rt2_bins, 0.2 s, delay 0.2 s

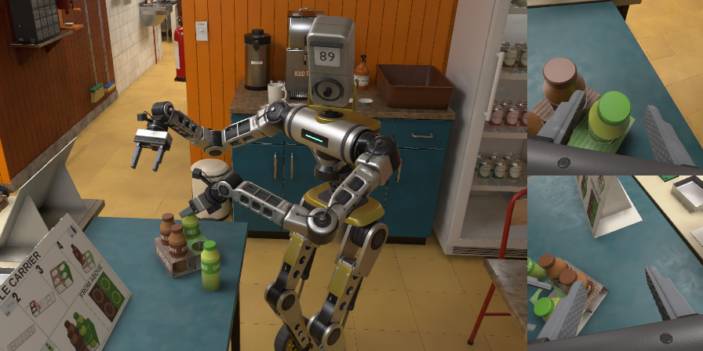R 542 -332 1071, 63 44 -64, 57 -82 0, 65. L 475 -172 957, 20 -74 -64, -97 -26 0, 65. Base. Camera 1194 1021 1744, -58 -68 -44, -76 65 1

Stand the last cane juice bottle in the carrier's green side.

0 128 128 128 128 128 128 103 130 161 141 128 128 139 104 128 128 128
